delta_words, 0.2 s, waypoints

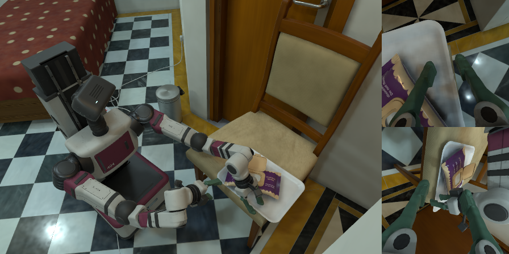R 34 872 478, 60 64 49, 50 -77 40, 60. L 206 965 451, 38 84 -39, -71 0 -70, 38. Camera 1454, -4 73 68, 100 6 0

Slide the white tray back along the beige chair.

R right 0 L down 5 close 38
